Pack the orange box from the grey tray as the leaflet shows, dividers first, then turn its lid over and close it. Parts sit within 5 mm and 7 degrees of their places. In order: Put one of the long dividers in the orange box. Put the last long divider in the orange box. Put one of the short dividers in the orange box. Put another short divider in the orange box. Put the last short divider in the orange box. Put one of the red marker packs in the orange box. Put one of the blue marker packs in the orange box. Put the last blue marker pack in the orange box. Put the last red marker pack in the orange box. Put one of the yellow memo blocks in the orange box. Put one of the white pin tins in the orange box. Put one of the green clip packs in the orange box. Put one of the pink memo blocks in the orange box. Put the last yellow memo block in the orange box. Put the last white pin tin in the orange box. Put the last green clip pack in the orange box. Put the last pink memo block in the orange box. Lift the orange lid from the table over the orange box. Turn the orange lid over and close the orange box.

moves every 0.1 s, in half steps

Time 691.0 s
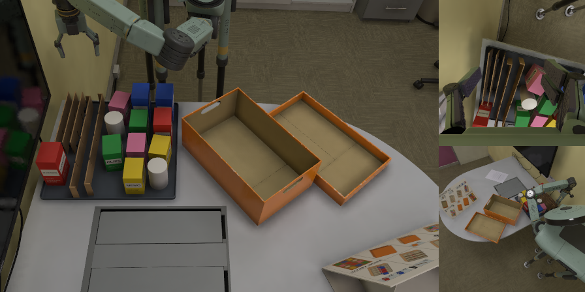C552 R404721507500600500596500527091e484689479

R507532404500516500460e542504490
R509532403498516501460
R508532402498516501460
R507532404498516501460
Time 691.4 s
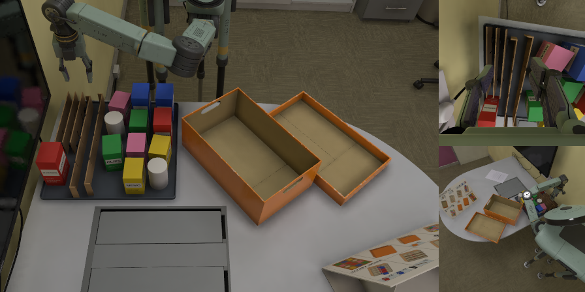C552 R405728487500600500599500515054e491692476

R508530406500514500460e521498498
R508530411500514500500e518494500
R508522431498512501500
R503516453498508501500
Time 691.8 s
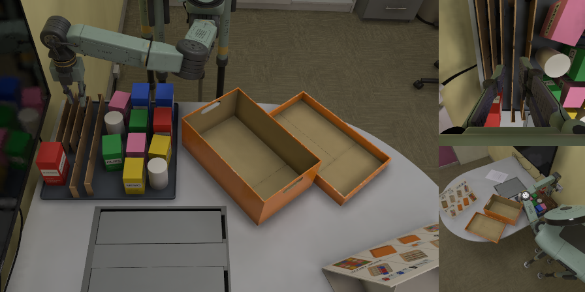C552 R407733469500600501600500505018e495693475

R500506478
R500502491
R500500500
hold
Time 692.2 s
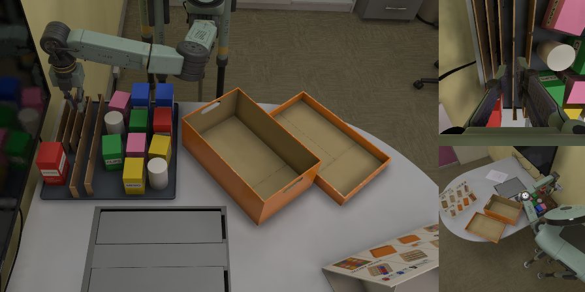C552 R407734466500600500600500504014e495694475

R500504500
R502524490
R505548479
R507568474
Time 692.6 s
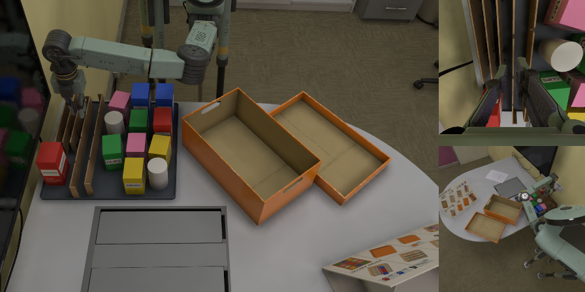C552 R408741463500600500600500504014e496696474

R507576474
R505574484
R501564493
R499552498
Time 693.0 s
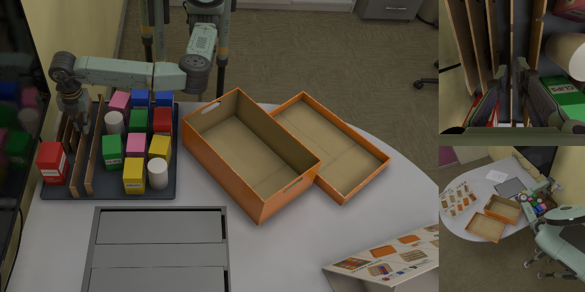C552 R408756460500600500600500504014e498704472

R500542500
R503524501
R500508500
hold
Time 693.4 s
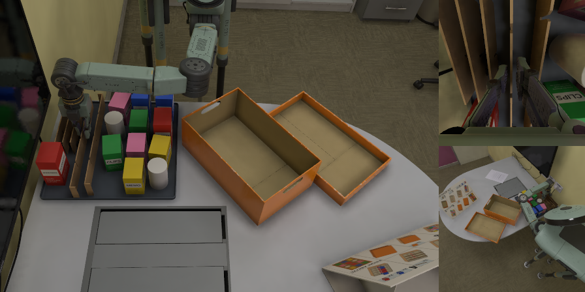C552 R408760460500600500600500504014e498707472

hold
R500500500500500500486
hold
hold
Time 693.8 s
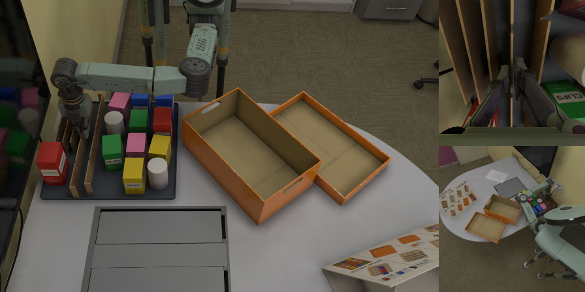C552 R408760460500600500600500504007e498707472

hold
hold
hold
hold
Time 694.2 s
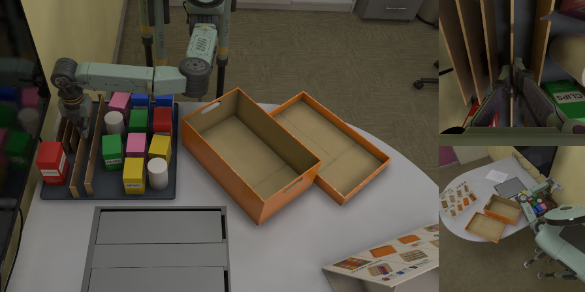C552 R408760460500600500600500504002e498707472

hold
R500470500
R500440500
R500418500
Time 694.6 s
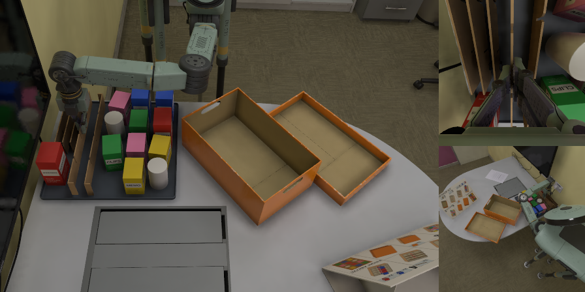C552 R409752460500600500600500504002e498704472

R501412502
R505410502
R513408509500498500500
R539416519500494500500
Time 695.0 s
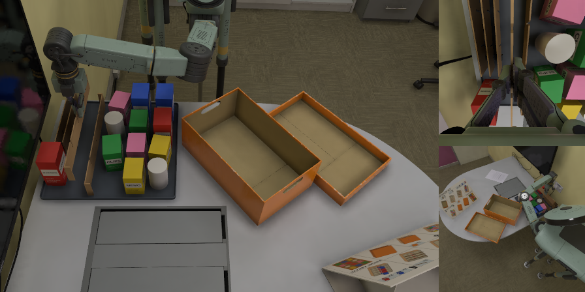C552 R410735461500600500600500505002e497694475

R563432531500488500500
R583448541500484500500
R593458547502484499500
R598464547501484497500
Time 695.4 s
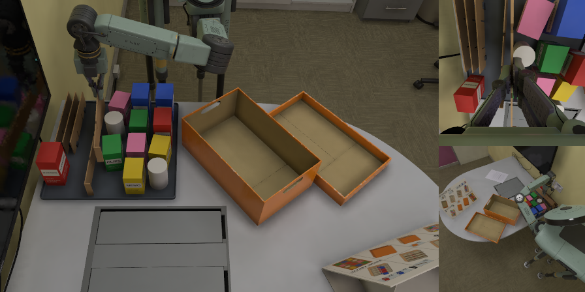C552 R428722470499600499599501516002e512688477

R600466546501482497500
R601470540502482499500
R605474530504482498500
R608484506504480498500
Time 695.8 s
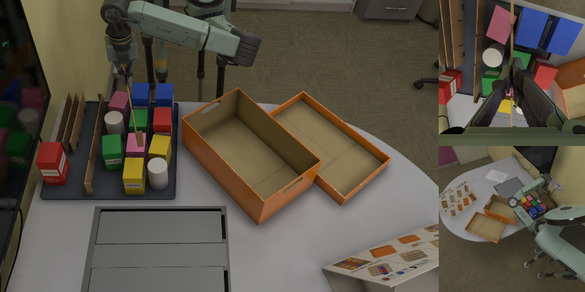C552 R449716477499600499596501528002e532685483

R609496481502478499500
R609506463502478499500e595500550
R603510456502478499500e585498553
R606508453499478498500e577508550
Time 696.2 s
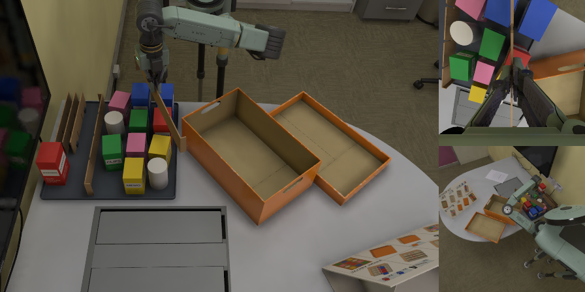C552 R471717470499600500590500543002e551686492

R605510451499480498500e570504554
R603510452499480498500e565490561
R603508455500478500500e555496555
R604508454500478500500
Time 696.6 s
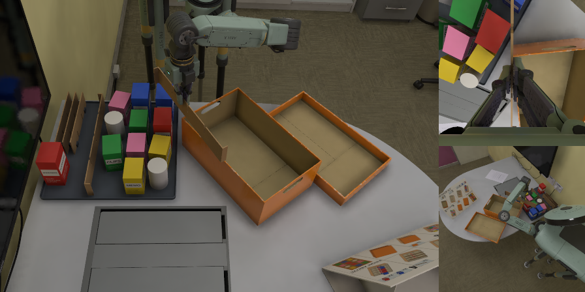C552 R490718461500600500584500554002e565686504

R605510451500478500500
R602510453499480498500e533498544
R603508455499480498500e526480547
R601508456499480498500
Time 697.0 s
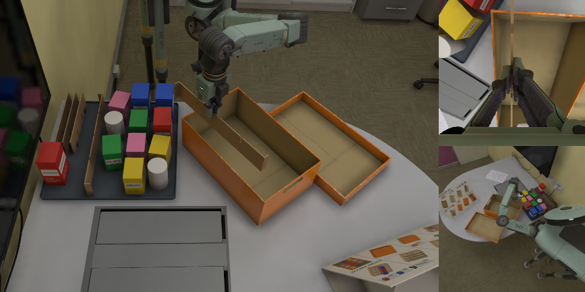C552 R514721450499600501573500568002e572687513

R596508456499480498500
R578508463499484498500
R554504475499490498500
R526502489499494498500
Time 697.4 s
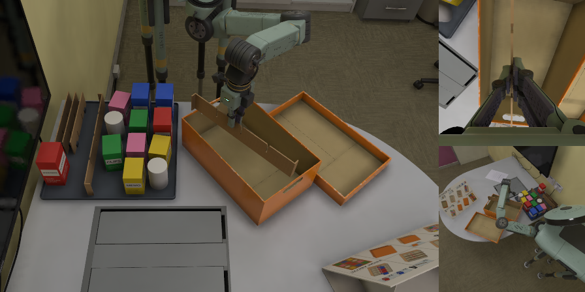C552 R529722444500600500566500575002e575688516

hold
hold
hold
hold
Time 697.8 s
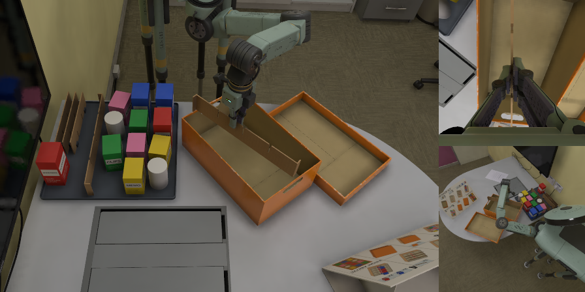C552 R529722444500600500566500575002e575688516

R499524498500502500500
R498552496500504500500
R502576499500510500500
R504588503498518501500
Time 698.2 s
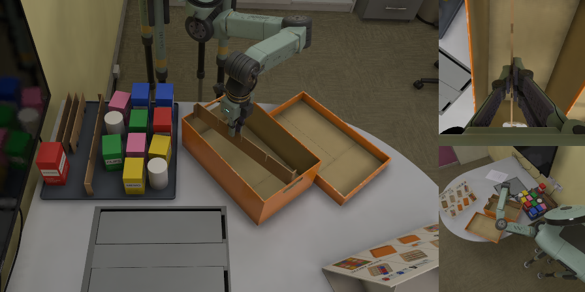C552 R529731443500600500568499573002e577693516

R505594504498522501500
R505598504500520500500
R502594504500512500500
R500584500
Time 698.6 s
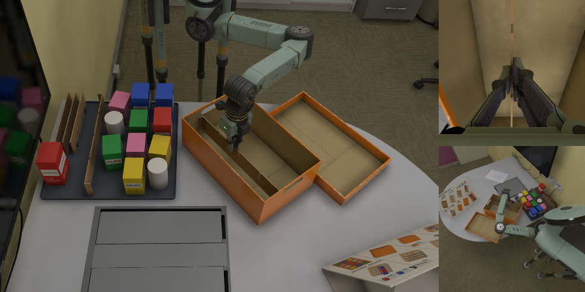C552 R530753444500600500577500563002e581704517

R500558500
R500540500500500500500
R500518500
hold
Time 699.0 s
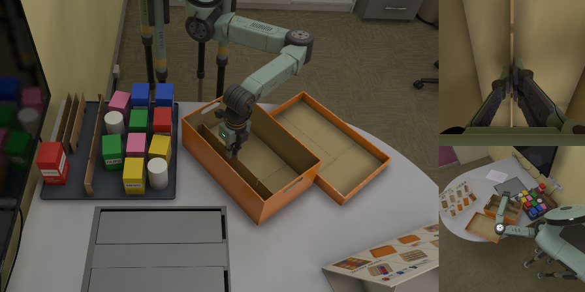C552 R530760444500600500577500563002e582708517

hold
R500502500500500500510
R500502500500500500508
hold
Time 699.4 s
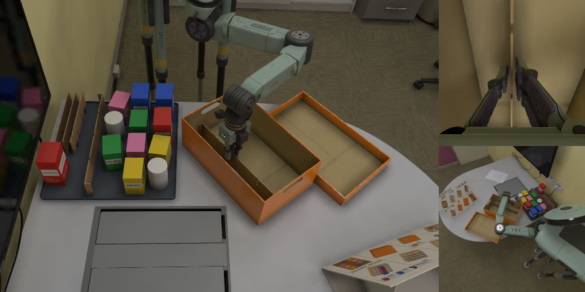C552 R530761444500600500577500563014e582709518

hold
R500482500
R500456500
R500432500
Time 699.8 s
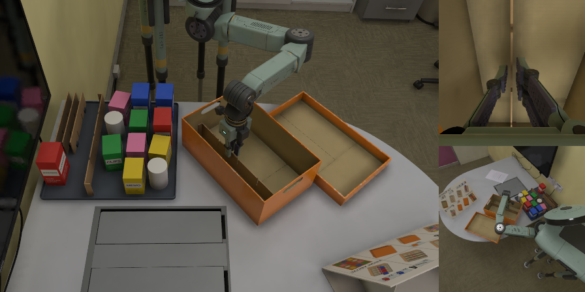C552 R530755444500600500577500563014e582707518

R498420501
R490414503500502500500
R476412506500504500500
R454426510500508500500
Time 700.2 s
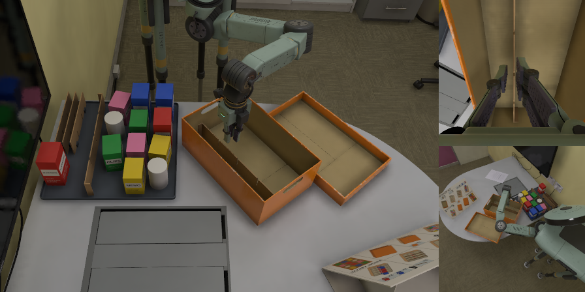C552 R526737445500600499579501562014e579698517

R428442517502512499500
R406466523502516499500
R394486525500518500500
R387500526500518500500
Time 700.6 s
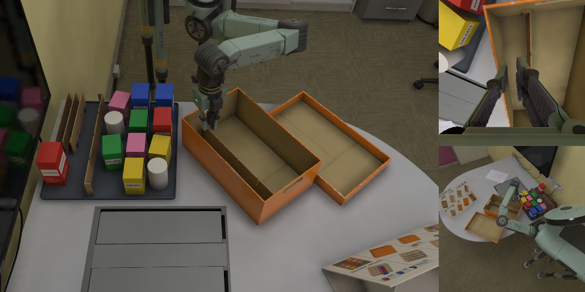C552 R507731450500600500585500552014e573692510

R386504527501518502500
R386504527501518502500
R386504527501520502500
R388504528500520500500
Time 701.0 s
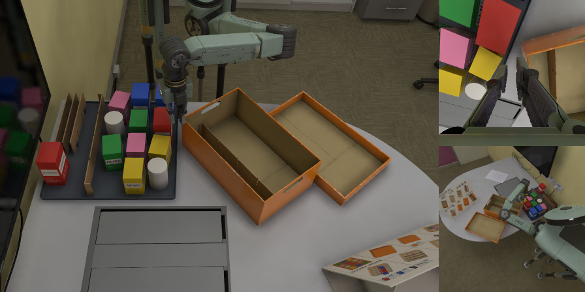C552 R486732455500600500591500542014e562690499

R390504527500518500500
R386502527501518502500
R383504526501518502500
R386504527499520503500
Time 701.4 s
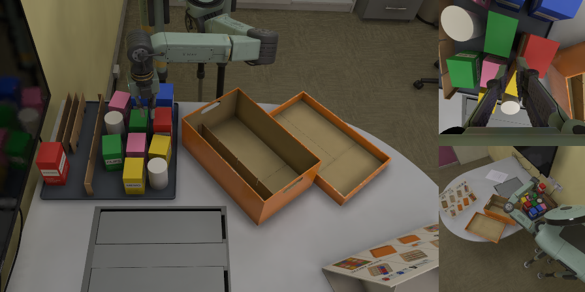C552 R459733461501600500596499528014e546687488

R384504528498520501500
R387502526500518500500
R386502527501518502500
R387504526501518502500
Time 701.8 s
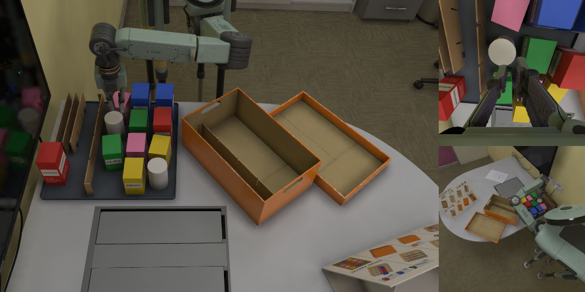C552 R436733466500600500599500515014e526686480

R386504527499520503500
R404514524498516501500
R440530515498510501500
R471534506
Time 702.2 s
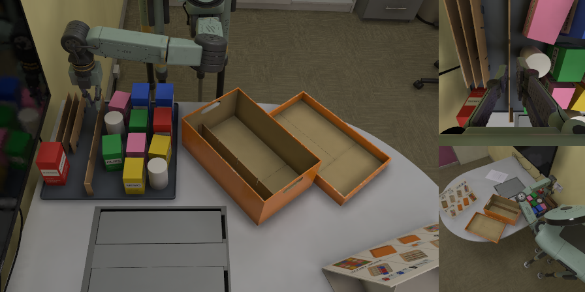C552 R419737471501600500600499505014e508687477

hold
R498504501
hold
hold
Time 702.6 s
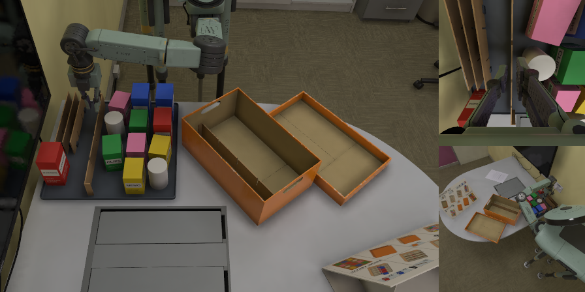C552 R418739471500600500600500505014e508688477

R502516477
R503532453500502500500
R502550438
R501558439
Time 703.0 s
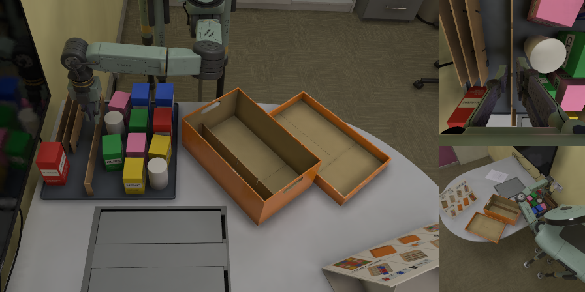C552 R419744463500600500600500504014e508692475

R501562462
R501560484
R501552497
R500544500
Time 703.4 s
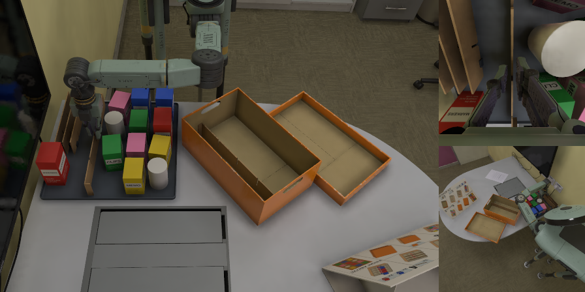C552 R419758458500600500600500504014e507699473

R500526500
hold
hold
hold
R500500500500500500486
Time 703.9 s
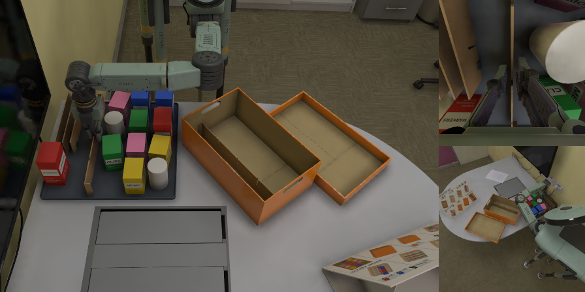C552 R419760458500600500600500504014e508700473

hold
hold
hold
hold
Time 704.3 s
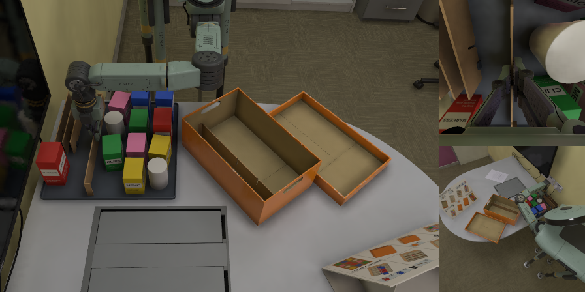C552 R419760458500600500600500504003e508700473

hold
hold
hold
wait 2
R500470500
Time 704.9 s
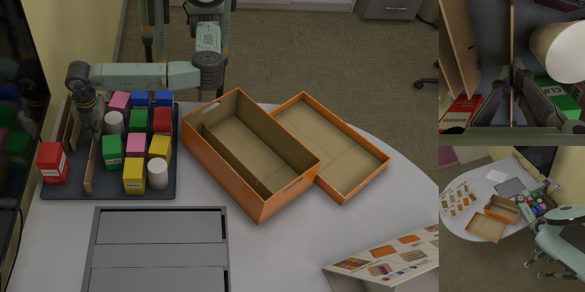C552 R419760458500600500600500504002e508700473

R500440500
R500416500
R500412500
R502408499
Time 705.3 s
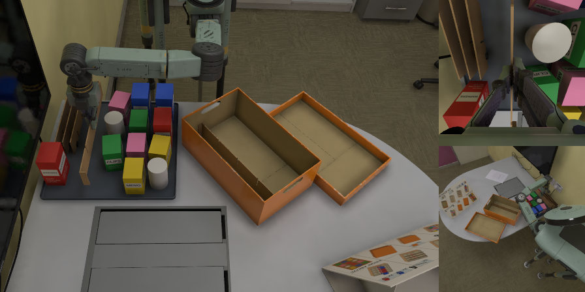C552 R419743458500600500600500504002e507693475

R509408500500498500500
R530410498500494500500
R555420497500490500500
R580444495502486499500e567466522
